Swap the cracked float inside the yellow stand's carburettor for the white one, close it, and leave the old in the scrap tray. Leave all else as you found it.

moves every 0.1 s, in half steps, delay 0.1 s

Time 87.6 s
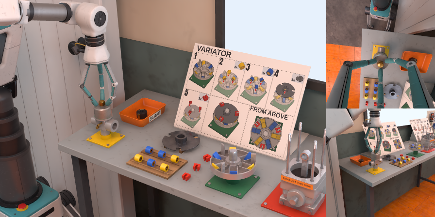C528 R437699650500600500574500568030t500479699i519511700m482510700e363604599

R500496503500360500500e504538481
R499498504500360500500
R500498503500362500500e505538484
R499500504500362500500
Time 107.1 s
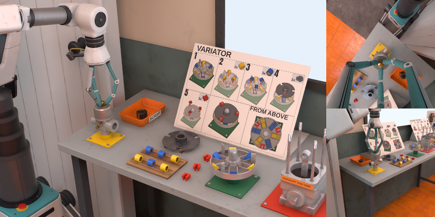C528 R437699650500600500562500578014t500487698i512507699m488507699e364606598

R500498503500640500500
R500498503500640500500
R500498503500640500500e497460525
R500498503500640500500
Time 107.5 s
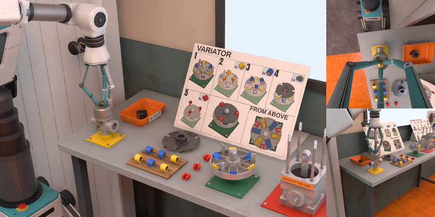C528 R437699650500600500599500512014t500487698i511506699m488507699e363600602

R500498503500640500500e495452534
R500498503500640500500
R500498503499640502500
R500498503499640502500e500454544
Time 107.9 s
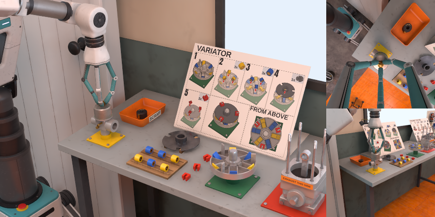C528 R437699650500600500579500439014t500487698i511507699m488507699e363592608

R500498503500640500500m515491494
R499498502498640499500e498450553
R499498502498634499500
R499498502500598500500
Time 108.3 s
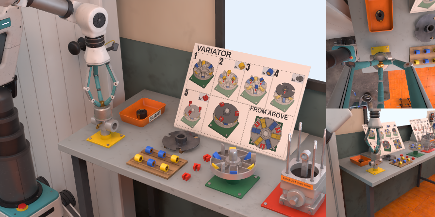C528 R437699650500600500513500401014t500487698i511507699m488507699e363584616

hold
R499498502500522500500
hold
hold
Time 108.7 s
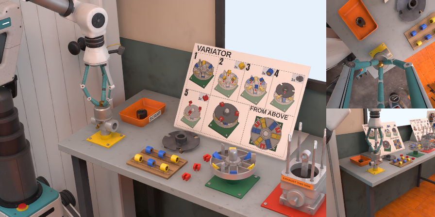C528 R437699650500600500480500402014t500487698i511507699m488507699e363582619

hold
Rt500506498i491496497m508495497
R500498503500498500500t500501500i500500501m500500501
R500498503500496500500t500499500i501500500m499500500
R500498503500490500500t500499500i501501500m499501500
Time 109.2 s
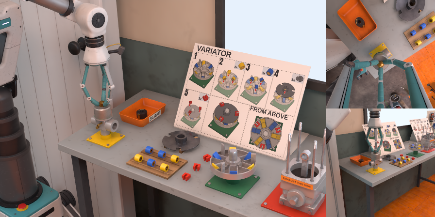C528 R437699650500600500481500402017t500485699i513507700m487508699e363582619

R500498503500472500500t500498499i501501499m499501499e500508490
R498498503500450500500t500497500i502501500m498501500
R498498503500418500500t500497500i503502500m497502500
R498498503500392500500i504502500e502542452
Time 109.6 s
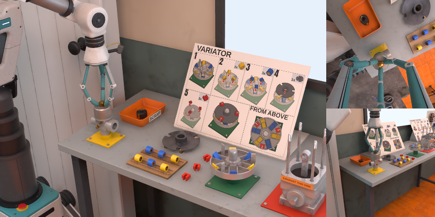C528 R437699650500600500498500400021t500483698i514508699m485509699e363583618

R500500503500374500500t500498501m498501500
R500498503500364500500t500498501e504552451
R500498503500362500500m499500500
R500498503500360500500t500499500e502548460
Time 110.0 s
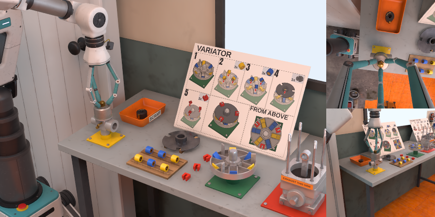C528 R437699650500600500569500428028t500480699i518510699m483510699e363592608

R499498502500362500500
R499498502498362499500
R499500504500362500500e503550465
R500498503500360500500
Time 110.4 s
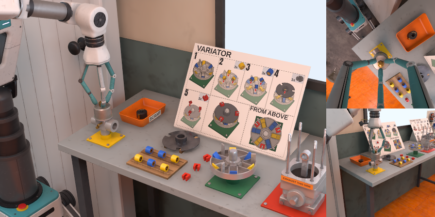C528 R437699650500600500600500496028t500479699i518510699m482510699e363599602

R500498503500360500500e504546474
R500498503500360500500
R499498502500362500500e501538478
R500498503500362500500
